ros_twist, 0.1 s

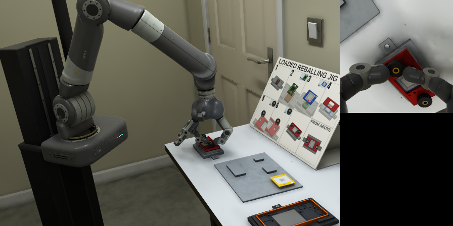R 498 185 49, 0 0 -100, -99 -12 0, 17, tips 0 -22 159, 30 119 162, 0 19 160, -30 125 157. Base. Camera 1036 -916 644, -50 79 -35, 86 49 -13

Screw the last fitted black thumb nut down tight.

twist: {linear: {x: 0.000, y: 0.000, z: 0.000}, angular: {x: 0.00, y: 0.00, z: 0.00}}
gripper: {position: 0.013}
thumb: {thumb_x: 0.000, thumb_y: 0.000, thumb_z: 0.000}
index: {index_x: 0.000, index_y: -0.030, index_z: 0.020}
middle: {middle_x: 0.000, middle_y: 0.000, middle_z: 0.000}
ring: {ring_x: 0.000, ring_y: -0.040, ring_z: 0.030}
cmd_vel: {linear: {x: 0.000, y: 0.000}, angular: {z: 0.00}}
